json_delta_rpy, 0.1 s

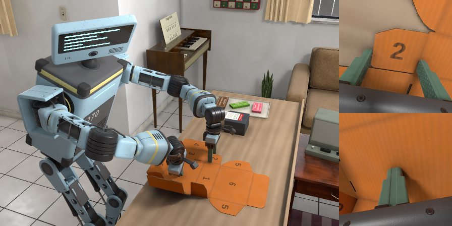R 522 -39 16, -2 43 -90, 4 -90 -43, 0. L 613 136 16, 1 -8 -100, 5 -100 8, 71. Base. Camera 942 -1134 935, -35 81 -47, 92 38 -2

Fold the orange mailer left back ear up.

{"left": {"position": {"x": -0.3, "y": 0.1, "z": 2.6}, "rotation": {"roll": -0.6, "pitch": -0.1, "yaw": -0.2}}}
